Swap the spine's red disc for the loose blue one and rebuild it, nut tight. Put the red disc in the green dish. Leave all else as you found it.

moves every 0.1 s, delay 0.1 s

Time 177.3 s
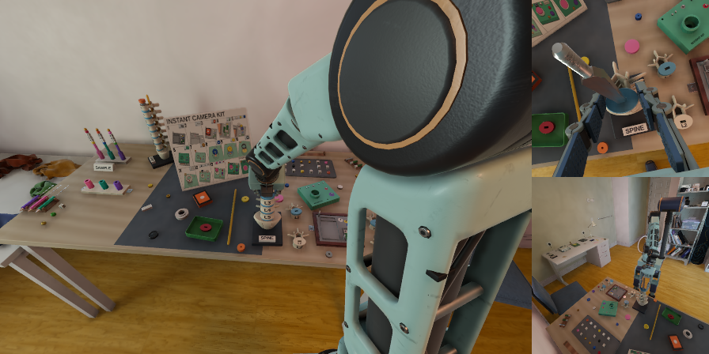C540 R501618375503585552600500496046e521504274

hold
hold
hold
R500500500500500500510
hold
hold
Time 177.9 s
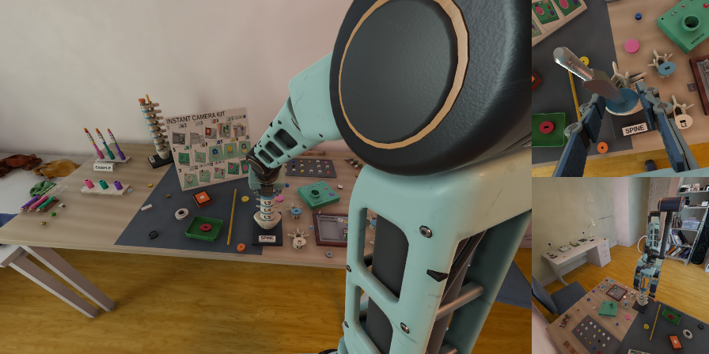C540 R501618375503585552600500496052e521504274

hold
hold
R500496499
R500491499
R500488498498500500500
R500489494496500500504
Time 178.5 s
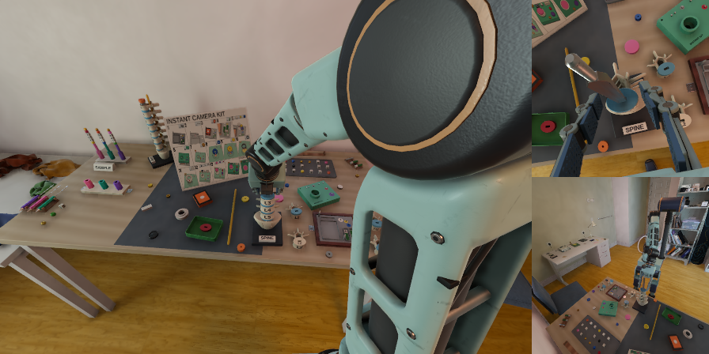C540 R501615375503585552600500496057e521503273

R501494483492500501500
R504498470487501501500
R511506466485500500500
R519516471486500500500
R527527481485500501500
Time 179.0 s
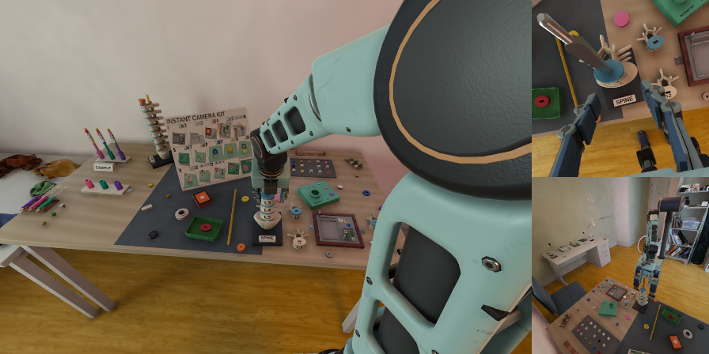C540 R504615362502594534600500496061e525502268

R532534492485501501500
R533539500486501500500
R532539503487500500500
R531538503489500500500
R530537501491500500500
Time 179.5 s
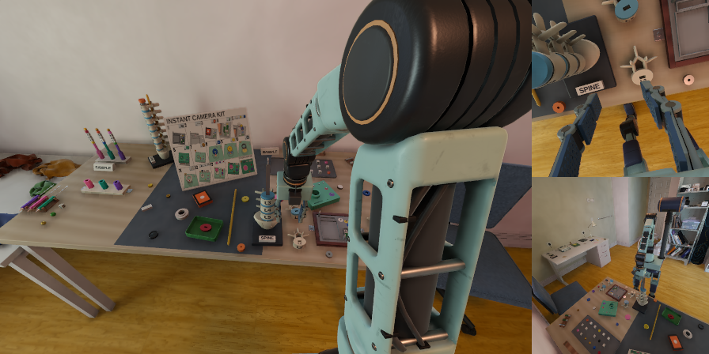C540 R521634359500600509600500495061e525507284

R525533498493500500500
R518526495496500500500
R511520495498500500500
R504514497
R500507499
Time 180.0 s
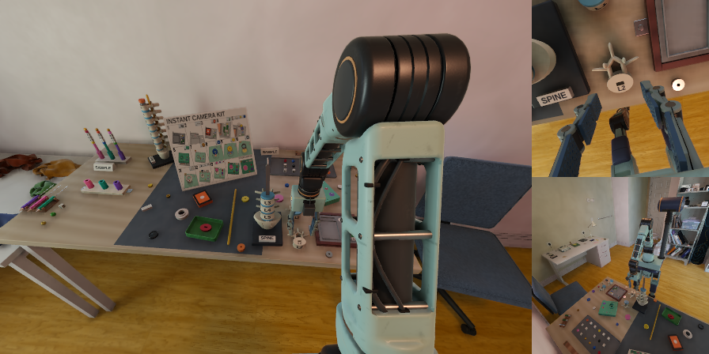C540 R531649358500600500600500495061e528514299

R500502500
hold
hold
R500501500
R499505500
R499510500
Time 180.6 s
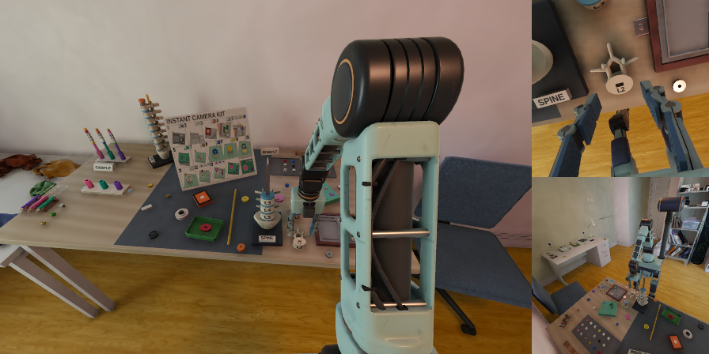C540 R531650358500600500600500495061e528514300

R499517501
R500522501
R500520500
R500516500
R500511500
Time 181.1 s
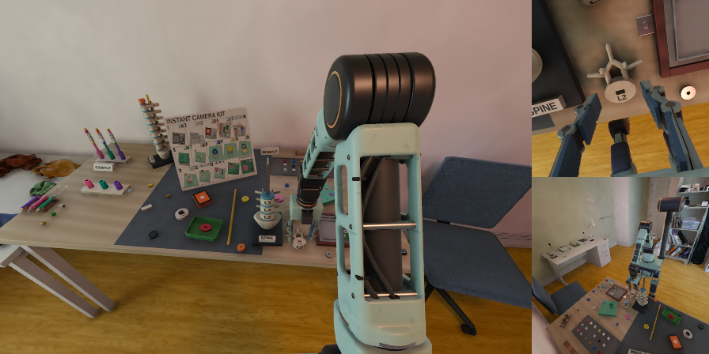C540 R530659358500600500600500495061e528519306

R500507500
hold
hold
R500500500500499500480
hold
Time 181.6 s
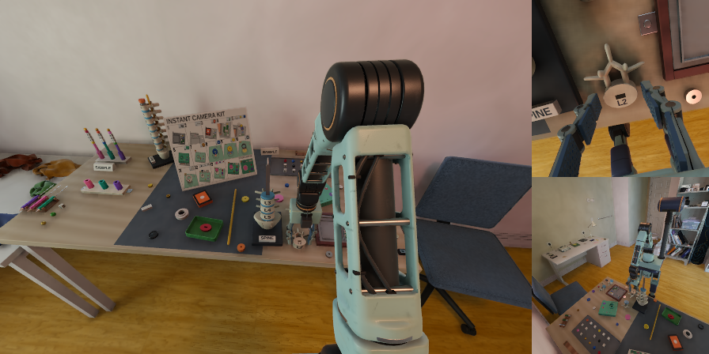C540 R530662358500600500600500495061e528520309

R500500500500500500500
hold
hold
hold
R500499500500500500493
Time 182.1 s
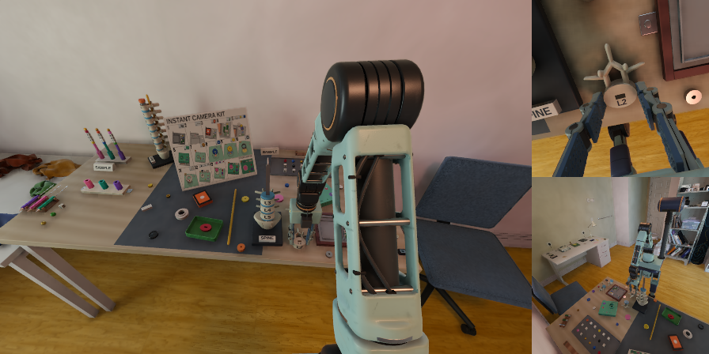C540 R530662358500600500600500495047e528520309

R500493500500500500504
R500485500
R499472501
R497460503
R497452506
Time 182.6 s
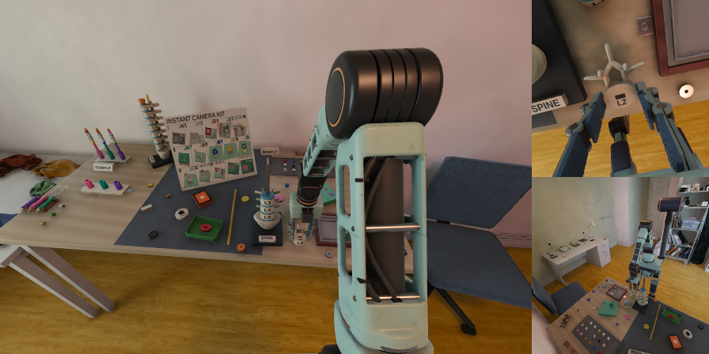C540 R530654358500600500600500495047e528517304

R498450509
R500450512
R501449515
R501450517
R501452519
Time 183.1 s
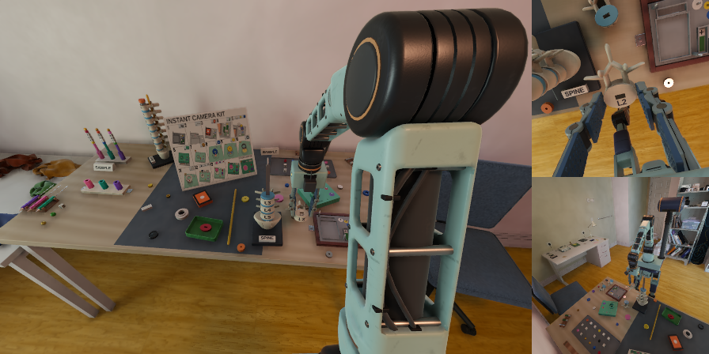C540 R530626364500600500600500495047e528509291

R499452520
R497452520
R493452519
R489453517
R485453514
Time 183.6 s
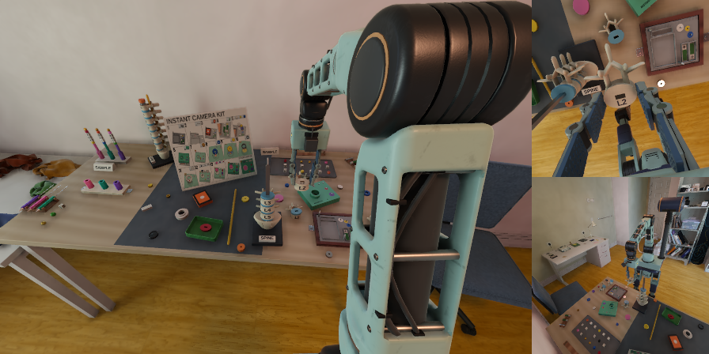C540 R528600374500600500600500495047e528509289

R481453511500499500500
R477455508
R473456505
R470457501
R469459498
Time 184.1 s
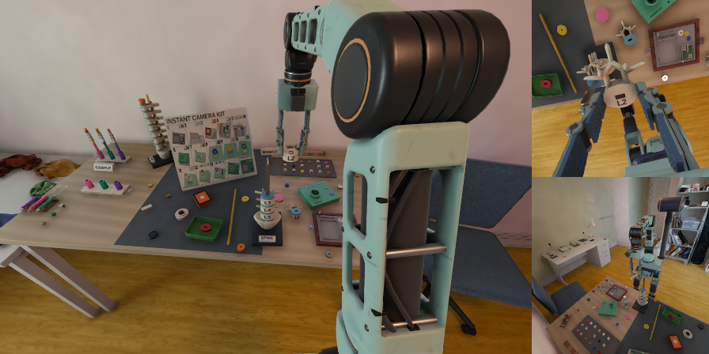C540 R516574378500600500600500496047e526510291

R470464496
R472469495
R476477495
R483485495
R491496497
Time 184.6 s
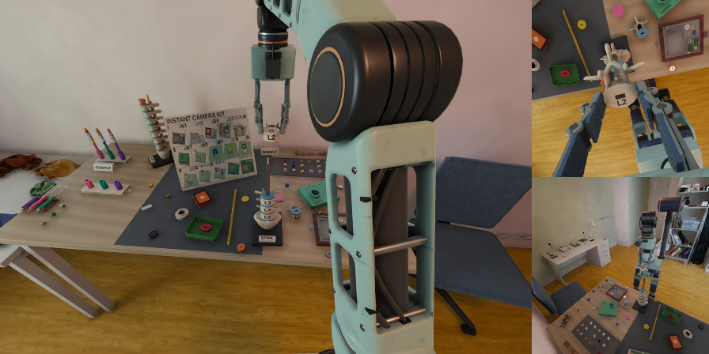C540 R502558376500600500600500496047e521511294

R497504499
R499505500500500500500
hold
hold
hold
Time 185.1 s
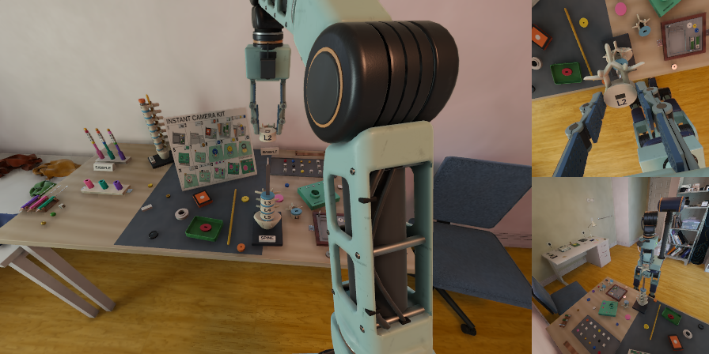C540 R500558376500600500600500496047e520511293

R500505500
R500511500
R500519500
R501524501
R501524501
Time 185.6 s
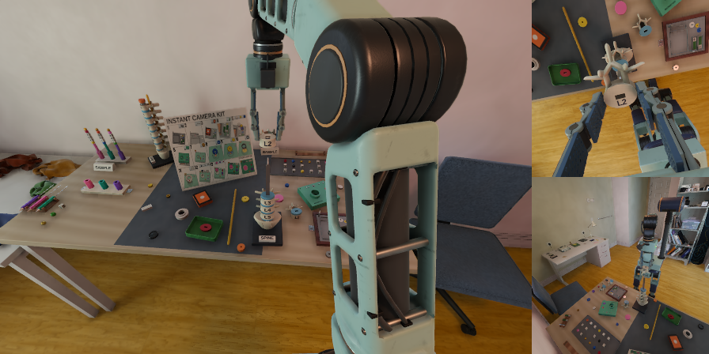C540 R500564376500600500600500496047e521511292

R500521500
R500516500
R500512500
R500508500
R500505500
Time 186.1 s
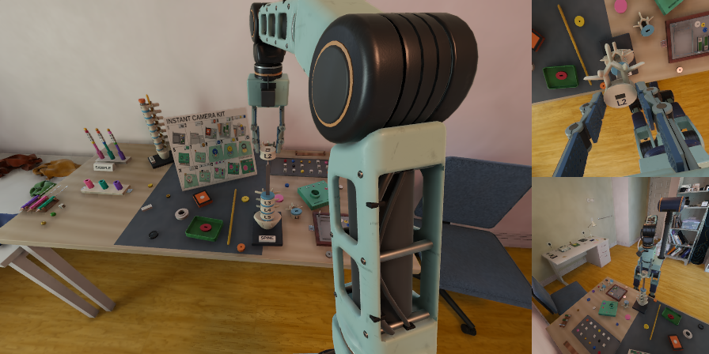C540 R501574376500600500600500496047e521510291

R500504500
hold
hold
R500499500
R500491500
R500478500
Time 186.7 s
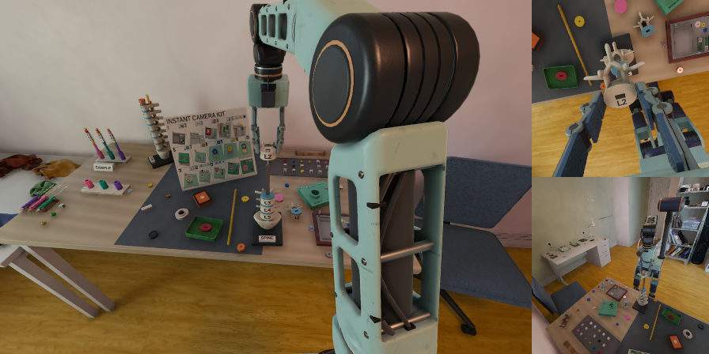C540 R501573376500600500600500496047e521510291

R500469500
R500469500
R500475500
R500485500
R500493500
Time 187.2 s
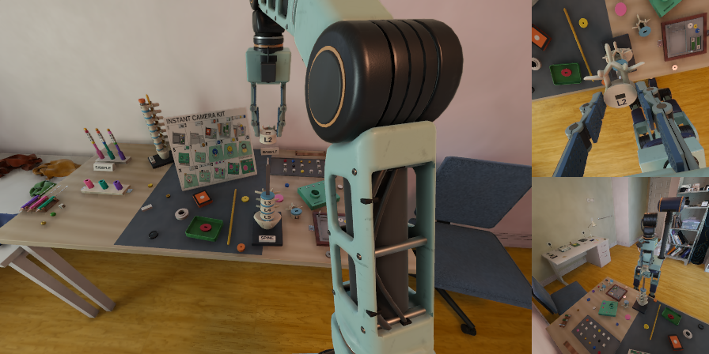C540 R501559376500600500600500496047e521511293

hold
hold
hold
R499505500
R499512500500499500500
R500519500
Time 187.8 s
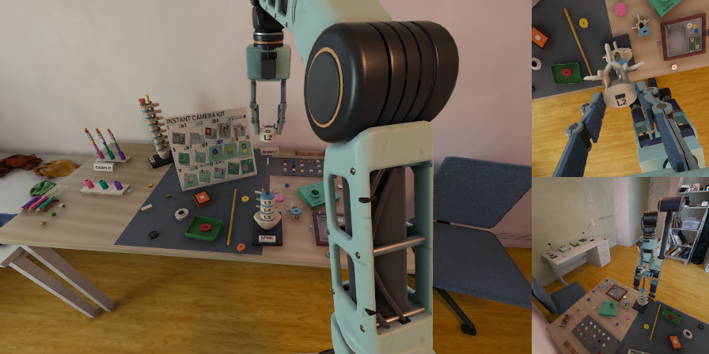C540 R501558376500600500600500496047e520511293

R500524500
R500524500
R499521500
R500516500
R500513500
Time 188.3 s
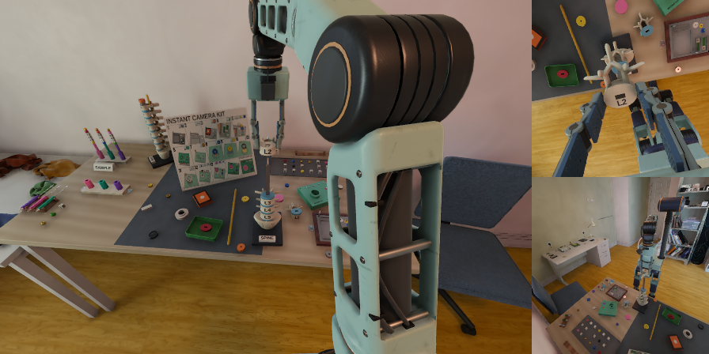C540 R500570376500600500600500497047e521510291

R500508500
R500505500
hold
hold
hold
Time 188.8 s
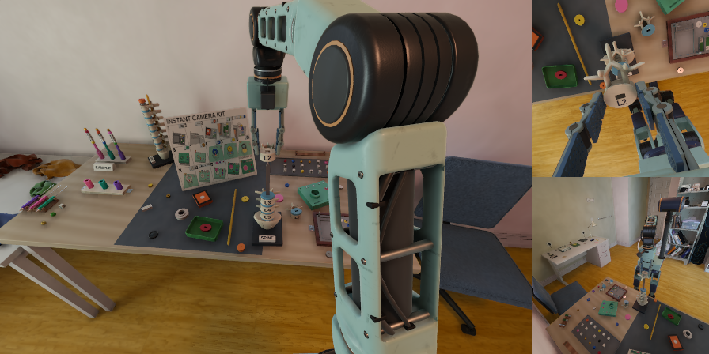C540 R500575376500600500600500497047e521510291

R500505501499500500500
R500510502497500500500
R500512502
R500512502499500500500
R501509502
R501506502
